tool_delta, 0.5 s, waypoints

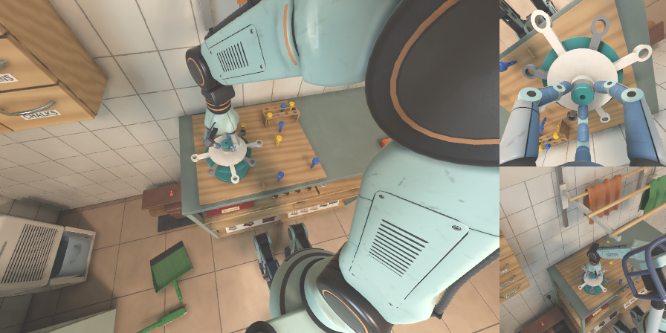R -76 436 339, -1 100 1, -71 -1 70, 40, tips 0 -28 146, 24 14 147, -24 15 147. Base. Camera 596, 0 87 50, 100 0 0

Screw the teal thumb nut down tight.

R499499500500501368501t500500500i500500500m500501500 B500500500
